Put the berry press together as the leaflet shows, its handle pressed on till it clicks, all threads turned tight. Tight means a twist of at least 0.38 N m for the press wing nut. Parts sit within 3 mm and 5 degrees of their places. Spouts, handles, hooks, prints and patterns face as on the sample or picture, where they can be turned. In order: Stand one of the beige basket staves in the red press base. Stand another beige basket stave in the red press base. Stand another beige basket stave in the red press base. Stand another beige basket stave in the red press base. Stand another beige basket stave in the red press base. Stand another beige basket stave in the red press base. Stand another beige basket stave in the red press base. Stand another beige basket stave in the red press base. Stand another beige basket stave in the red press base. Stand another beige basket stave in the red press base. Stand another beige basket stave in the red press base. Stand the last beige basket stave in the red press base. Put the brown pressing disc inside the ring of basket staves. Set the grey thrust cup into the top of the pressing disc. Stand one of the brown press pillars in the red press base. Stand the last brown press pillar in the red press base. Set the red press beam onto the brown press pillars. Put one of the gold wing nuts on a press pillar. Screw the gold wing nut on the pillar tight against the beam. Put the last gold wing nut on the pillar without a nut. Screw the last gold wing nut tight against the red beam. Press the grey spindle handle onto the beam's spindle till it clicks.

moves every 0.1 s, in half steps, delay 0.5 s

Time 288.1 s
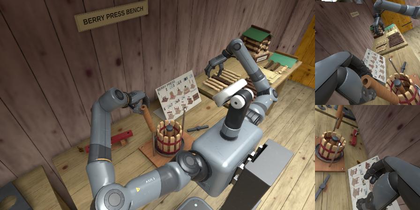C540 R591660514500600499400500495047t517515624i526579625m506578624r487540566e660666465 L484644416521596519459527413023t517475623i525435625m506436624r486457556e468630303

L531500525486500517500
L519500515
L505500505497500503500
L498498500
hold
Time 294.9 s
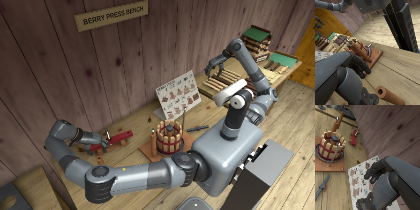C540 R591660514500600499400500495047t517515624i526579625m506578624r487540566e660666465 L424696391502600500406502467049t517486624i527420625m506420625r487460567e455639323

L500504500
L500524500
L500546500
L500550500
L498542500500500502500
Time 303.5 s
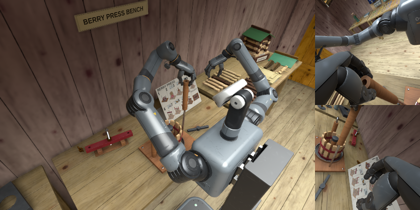C540 R591660514500600500400500495047t517515624i526579625m506578624r487540566e660666465 L542644468502600500400502506022t517475623i525436625m506435624r487458557e488615395

hold
L502530502e492504498
L500560500498500500500e484512498
L498570500
L498570500
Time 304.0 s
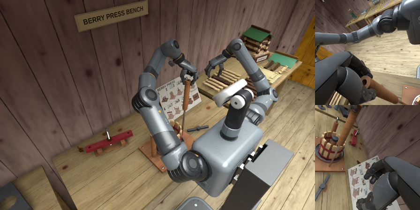C540 R591660514500600500400500495047t517515624i526579625m506578624r487540566e660666465 L543644468500600499400500506022t517475623i525436625m506435624r487458557e489615395

L498570500
L500568500
L502570500
L502570500
L500568500
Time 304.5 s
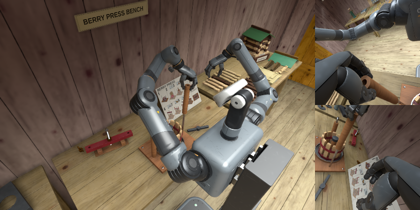C540 R591660514500600499400500495047t517515624i526579625m506578624r487540566e660666465 L543656469500600498400500506022t517475623i525436625m506435624r487458557e485619395

L498568500
L498570498
L500570498
L502570500500502500500
L500568500
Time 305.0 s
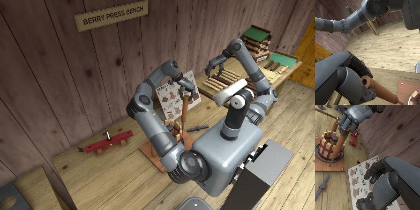C540 R591660514500600499400500495047t517515624i526579625m506578624r487540566e660666465 L543675469500600498400500506022t517475623i525436625m506435624r487458557e481626397

L500562500
L500554498
L500538498
L500522500
hold
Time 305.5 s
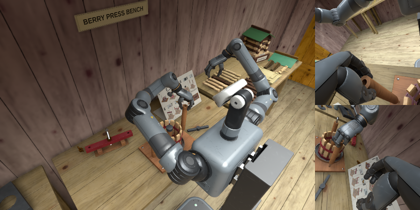C540 R591660514500600499400500495047t517515624i526579625m506578624r487540566e660666465 L543695469500600498400500506022t517475623i525436625m506435624r487458557e480635399

L500502500
Li499509497m500507498r500499500
hold
Lt501488497i500507498m500505499
Lt500496499i500502499m500502499
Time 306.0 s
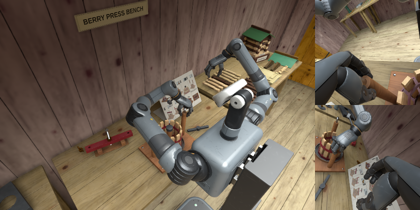C540 R591660514500600499400500495047t517515624i526579625m506578624r487540566e660666465 L543706469500600498400500506022t517475623i525436625m506435624r487458557e479639400

Lt500501500i500499500m500499500r500501500
Lt500501500i500499500
Lt500501500i500498500m500498500
Lt500502500i500497500m500497500
Lt500505500i501493500m500494500r500500502
Lt500508500i501490500m500492500r500501505
Lt500504500r500502506
Lr500501506
Lr500500505
Lr500500503
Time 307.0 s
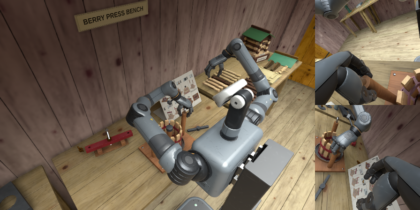C540 R591660514500600499400500495047t517515624i526579625m506578624r487540566e660666465 L543706469500600498400500506031t517479624i525432625m506430625r487458557e479639400

Lr500500502
hold
hold
hold
hold
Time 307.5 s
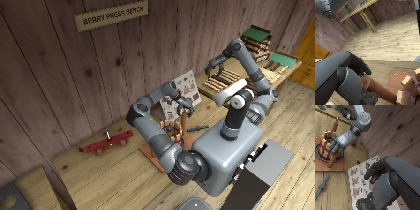C540 R591660514500600499400500495047t517515624i526579625m506578624r487540566e660666465 L543706469500600498400500506042t517483624i526424625m506424625r487460566e479639400

L498500498
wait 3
L500476500
L500446500t500502500i500498500m500497500
L500416500t500507500i501493500m500492500
L497398497498496500500m500493500e505446485
L482400496496484499500
L464412494494472501500
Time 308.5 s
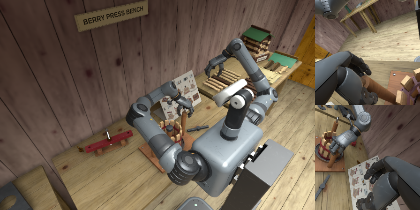C540 R591660514500600499400500495047t517515624i526579625m506578624r487540566e660666465 L543705468500600498400500506042t517483624i526424625m506424625r487460567e479639400

L433426489494462501500
L403440485492456498500
L385456483491454496500
L379468481491454496500
L377478481492454498500
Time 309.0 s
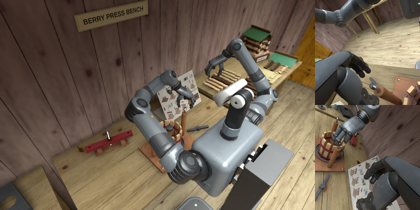C540 R592660514500600499400500495047t517515624i526579625m506578624r487540566e660666465 L541682468500600496400500498056t516489624i527417625m506417625r487460567e478626394

L377488481492454498500
L375496481493454496500
L373502480493454494500
L373508480493454494500e483504449
L375514481493454494500
